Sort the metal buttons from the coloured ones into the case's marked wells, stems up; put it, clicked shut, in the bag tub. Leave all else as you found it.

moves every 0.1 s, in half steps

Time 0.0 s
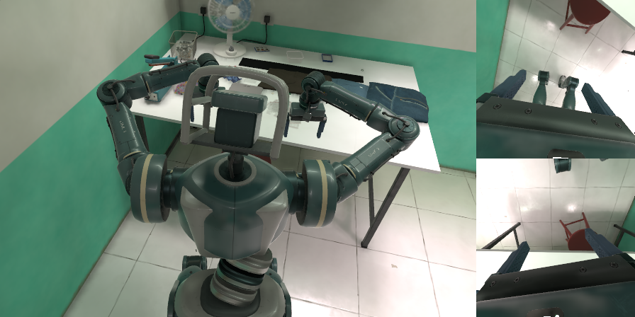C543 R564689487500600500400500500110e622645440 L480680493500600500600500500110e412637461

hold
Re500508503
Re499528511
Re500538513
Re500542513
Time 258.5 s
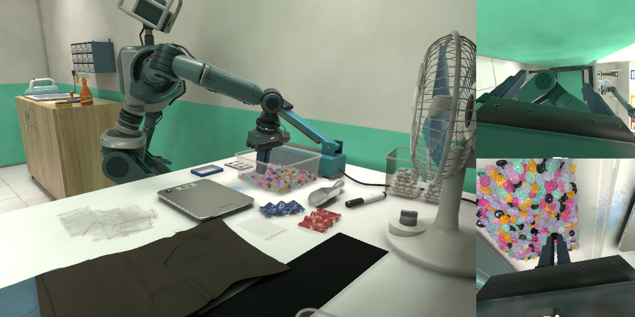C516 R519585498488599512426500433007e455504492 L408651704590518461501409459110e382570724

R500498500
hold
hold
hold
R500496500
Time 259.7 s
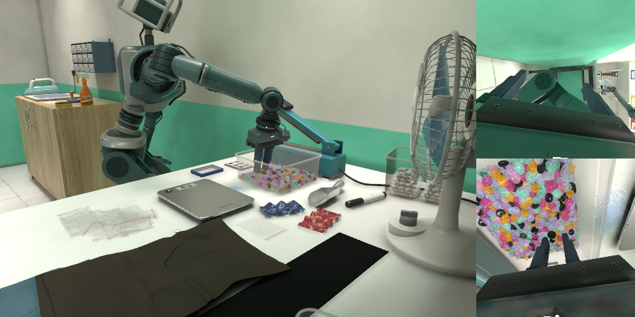C516 R519584498488599512426500433026e454504492 L408651704590518461501409459110e382570724

hold
hold
hold
hold
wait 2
R500494500
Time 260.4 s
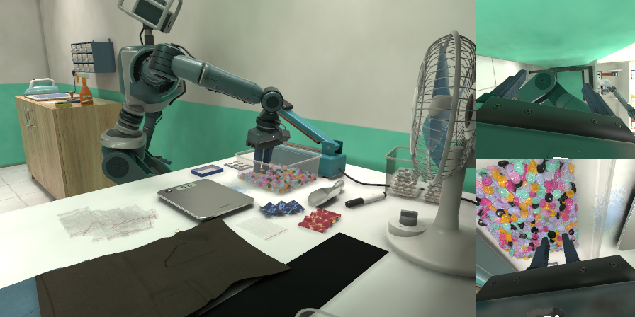C516 R519584498488599512426500433026e454504492 L408651704590518461501409459110e382570724

R501490498502500501487
R501492496508500509500
R505498497513500519500
R510500501514498523500
R511500503516498524500e580490545
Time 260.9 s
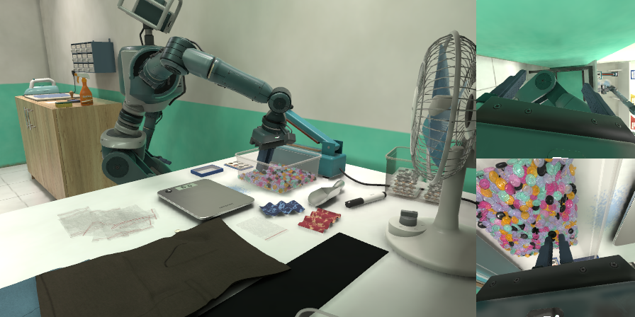C516 R520583497477595520427496432013e464500497 L408651704590518461501409459110e382570724

R510500503516498522500e576502546
R505506504510498514500e549506532
R501512504
R495512503
R497510503501500498487
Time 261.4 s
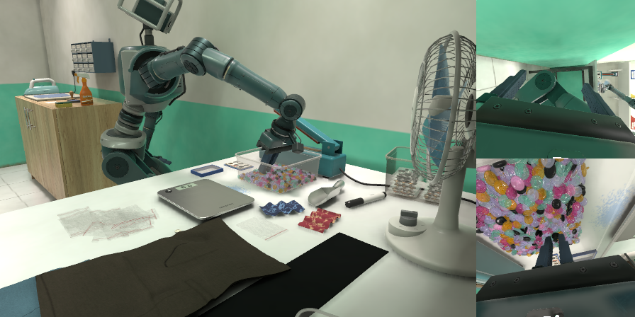C516 R521584498467591526428494431013e475500504 L408651704590518461501409459110e382570725

hold
R500502500500500500500
hold
R500498500
R498478499
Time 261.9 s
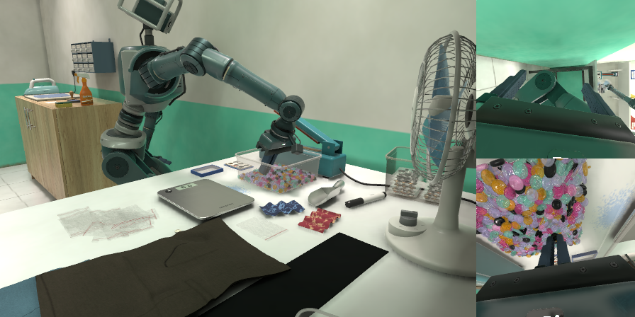C516 R520585498467591527428494431007e474501503 L408651704590518461501409459110e382570725

R496458501498500499500
R493448504494500494500
R491452510488502486500
R490456512485502481500
R490458514486500479500
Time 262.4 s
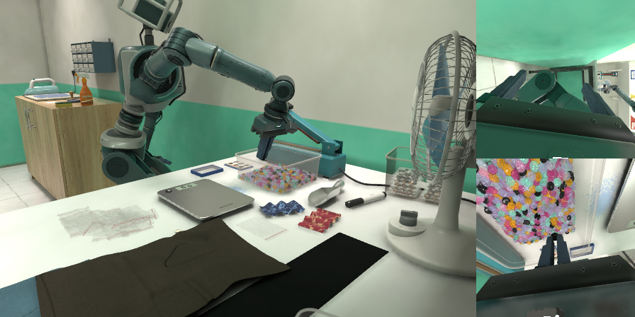C516 R518573500476595519427496432007e462494497 L408651704590518461501409459110e382570725

R492458514485500481500e440470484
R492456514485502481500e451442502
R490456512487502481500e460430513
R491470508491500487500
hold
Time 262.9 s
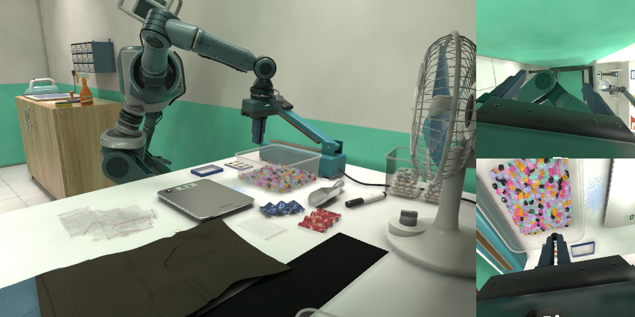C516 R516563503493599508426500433007e449482497 L407651704590518461501409459110e382570725

hold
hold
hold
hold
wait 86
R485506529486502490500
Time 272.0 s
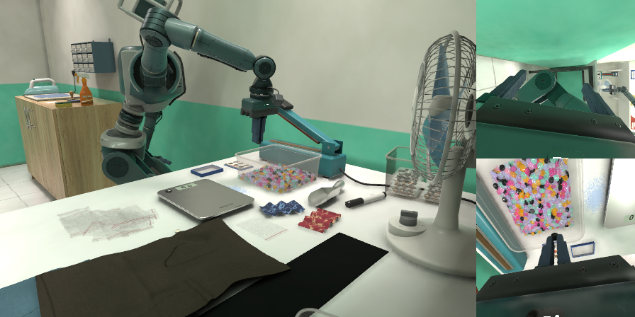C516 R516563503493599508426500432007e449482497 L408651704590518461501409459110e382570725

R472514556473502477500
R464520569469502472500
R465532567472500475500
R469552562485500487500
R472568556
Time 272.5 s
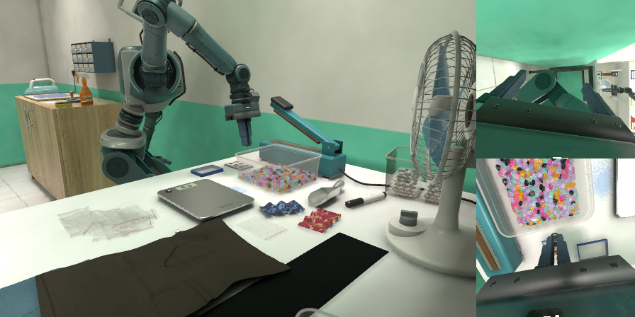C516 R508570519513598485426499433007e448467505 L407651704590518461501409459110e382570725

R477578549
R479578542501500498500
R486562527
R495538511
R499518502
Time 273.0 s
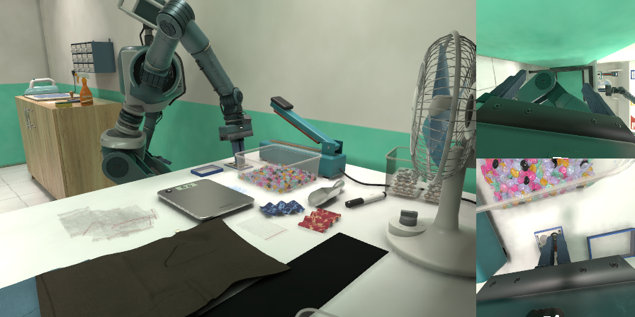C516 R503588528513598486426500433007e460476504 L408651704590518461501409459110e382570725

hold
hold
R501498498
hold
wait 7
R501502502
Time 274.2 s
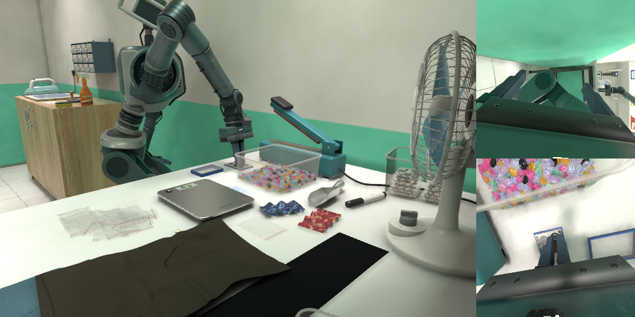C516 R503588528513598486426500433007e460476504 L408651704590518461501409459110e382570725

R503504503
R501506502
R499508502
R497506503
R494504505503500503500
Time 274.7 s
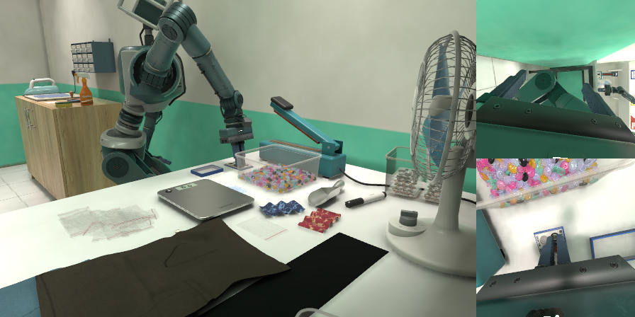C516 R503589529513598486426500433007e461478503 L408651704590518461501409459110e382570725

R495504503515500513500
R498504499525500522500
R502504499523500520500
R502506501515500513500
hold
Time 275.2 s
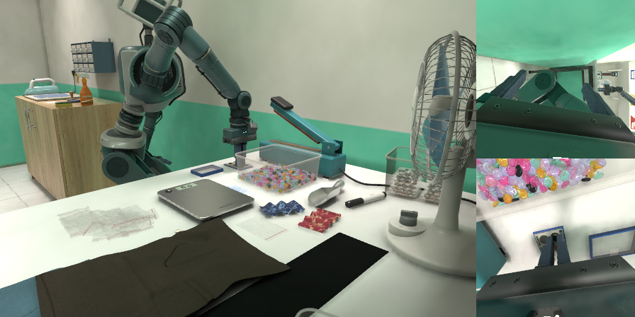C516 R503589529500600500426500433007e458481500 L407651704590518461501409459110e382570725

R500506500
hold
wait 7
R500506500502500501510
R500506500502500501506
hold
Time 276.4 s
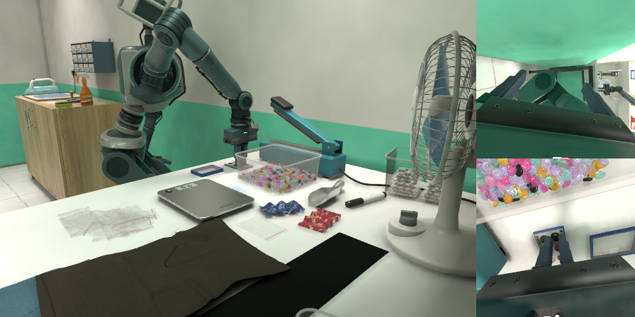C516 R503590529499600501426500433014e458482500 L407651704590518461501409459110e382570725

hold
R498498499
R498474499
R498454499
R498464499
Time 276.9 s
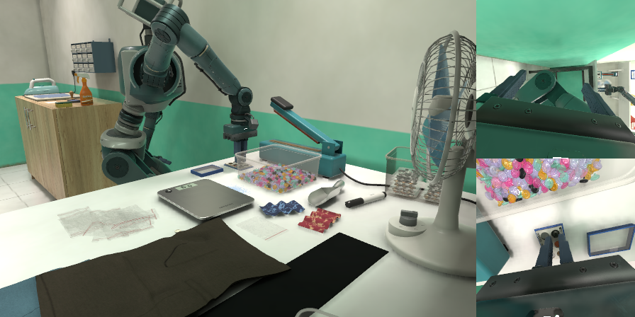C516 R503586529499600501426500433013e455479500 L408651704590518461501409459110e382570725

R500488500
hold
hold
hold
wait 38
R500494500
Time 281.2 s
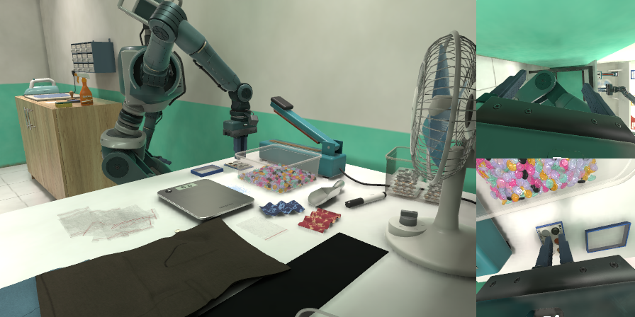C516 R503583529499600501426500433013e455478501 L408651704590518461501409459110e382570725

R499456498
R492420493500500500495
R472414483498500499500
R458436473496500499500
R469466478
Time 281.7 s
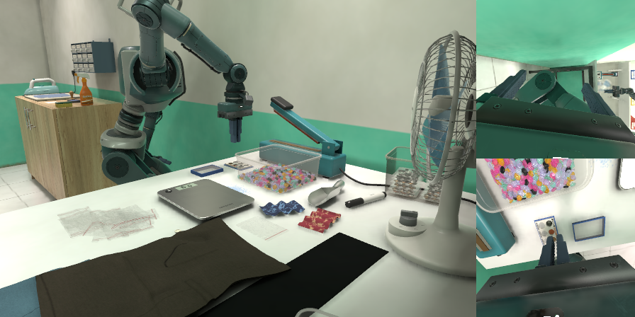C516 R499568526500600500426500433007e441468503 L408651704590518461501409459110e382570725

hold
R498500499
hold
hold
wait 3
Re493514489
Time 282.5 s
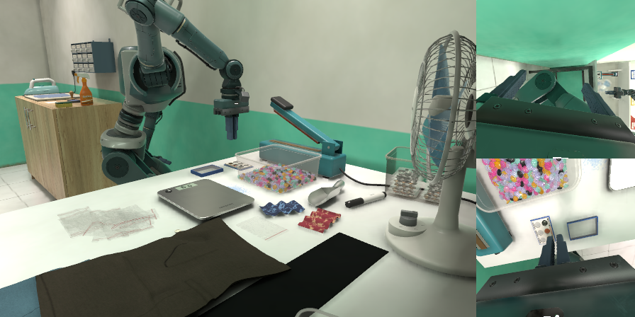C516 R496565524500600500426500433007e439466503 L408651704590518461501409459110e382570725

R501500498e483536472
Re480554463
Re481560461
Re485560466
Re486560471
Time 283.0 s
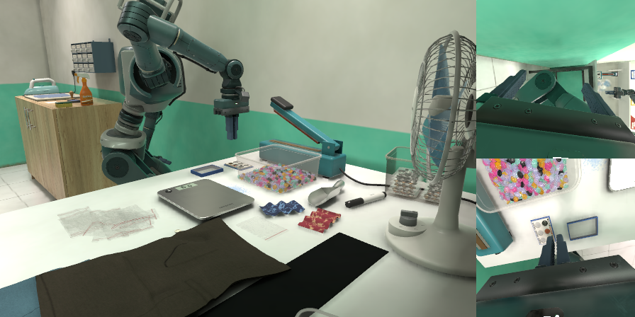C516 R497565524500600500426500433007e434480495 L408651704590518461501409459110e382570725

Re489556476
Re490556478
Re493554481
Re496548486
Re495544488
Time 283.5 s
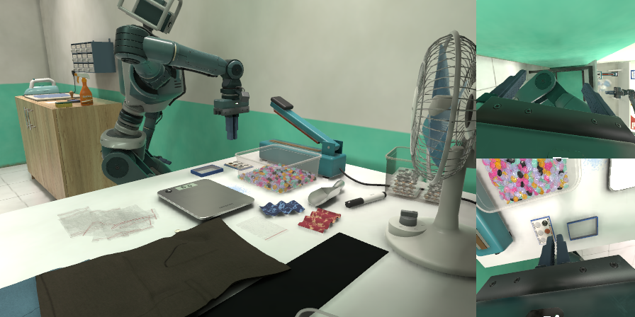C516 R497565524500600500426500433007e432494489 L408651704590518461501409459110e382570725

Re499540491
Re500536494
Re498536493
Re499532496
Re497530495
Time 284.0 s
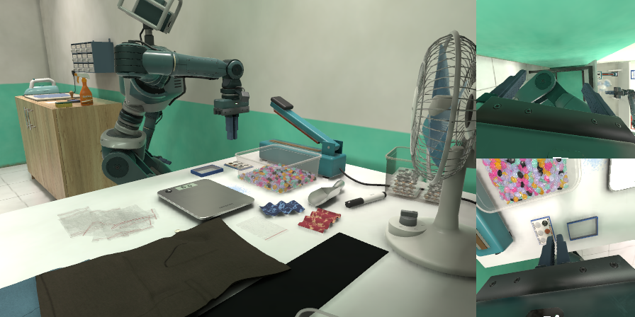C516 R497565524500600500426500433007e431504487 L408651704590518461501409459110e382570725

Re499530496
Re502524499
hold
Re501514498
hold
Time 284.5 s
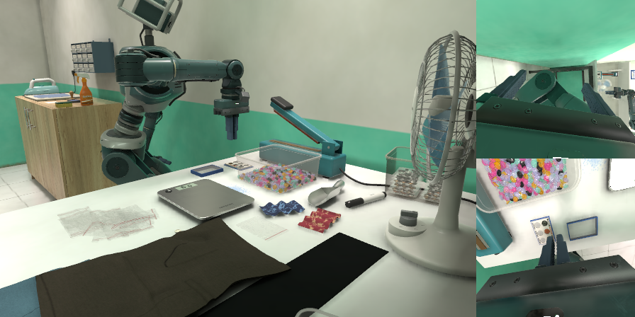C516 R496566524500600500426500433007e431509487 L408651704590518461501409459110e382570725

hold
hold
hold
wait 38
R526500468
R551500434
